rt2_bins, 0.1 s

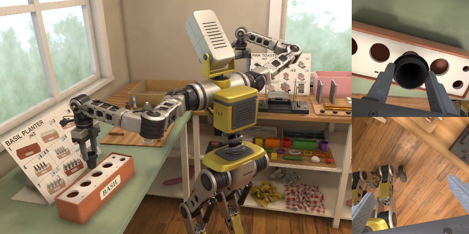R 281 -350 1117, 0 0 -100, 0 -100 0, 110. L 81 613 996, 0 0 -100, 56 -83 0, 46. Base. Camera -1021 865 1583, 79 -47 -39, -53 -85 -6

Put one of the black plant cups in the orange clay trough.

0 128 128 128 128 128 128 0 117 140 127 128 128 128 167 128 128 128
